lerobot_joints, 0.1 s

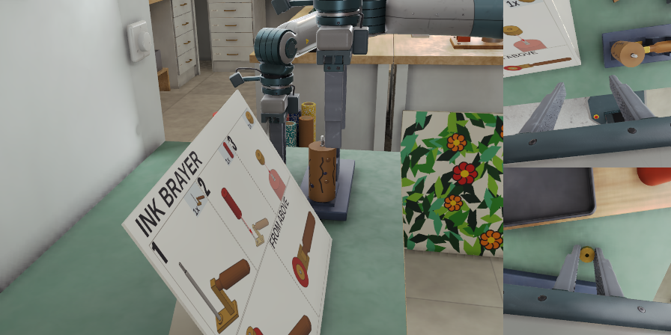R joints 90 24 -94 86 -89 86 -116, 666 -99 20, 0 0 -100, -4 -100 0, 24. L joints 129 32 -119 110 119 -75 63, 540 157 195, 0 1 -100, -5 -100 -1, 77. Torso joints 608. Base. Camera 524 951 481, 17 -90 -40, -98 -17 -4
{"right_j1.pos": 90.5, "right_j2.pos": 23.6, "right_j3.pos": -94.0, "right_j4.pos": 85.8, "right_j5.pos": -89.3, "right_j6.pos": 86.0, "right_j7.pos": -115.8, "right_grip.pos": 19, "left_j1.pos": 129.4, "left_j2.pos": 32.0, "left_j3.pos": -119.4, "left_j4.pos": 110.3, "left_j5.pos": 119.3, "left_j6.pos": -74.9, "left_j7.pos": 62.5, "left_grip.pos": 60, "t1.pos": 607.8, "forward.pos": 0.0, "left.pos": 0.0, "turn_left.pos": 0.0}

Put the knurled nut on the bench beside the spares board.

{"right_j1.pos": 89.9, "right_j2.pos": 23.7, "right_j3.pos": -94.2, "right_j4.pos": 85.9, "right_j5.pos": -89.8, "right_j6.pos": 85.5, "right_j7.pos": -115.6, "right_grip.pos": 0, "left_j1.pos": 126.1, "left_j2.pos": 23.8, "left_j3.pos": -117.6, "left_j4.pos": 105.4, "left_j5.pos": 119.9, "left_j6.pos": -72.5, "left_j7.pos": 65.2, "left_grip.pos": 60, "t1.pos": 609.0, "forward.pos": 0.0, "left.pos": 0.1, "turn_left.pos": 0.0}
